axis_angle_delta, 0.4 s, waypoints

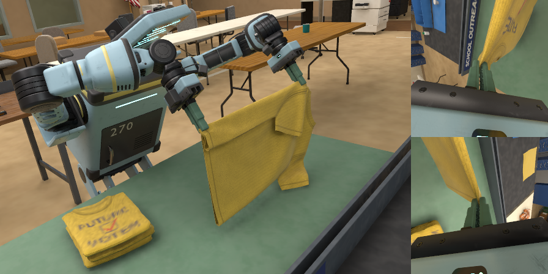R 605 -75 1117, 62 1 -79, 79 1 62, 4. L 599 359 1116, 61 1 -79, -79 0 -61, 4. Base. Camera 1236 -590 1453, -70 58 -41, 67 74 -10

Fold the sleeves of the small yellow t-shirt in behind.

right position: -4.2 -0.2 -3.0; rotation: 0.13 0.99 0.03 2.3
left position: -3.6 0.5 -3.0; rotation: -0.05 1.00 0.02 2.3; gripper: 0.4
base: -0.1 0.0 0.0
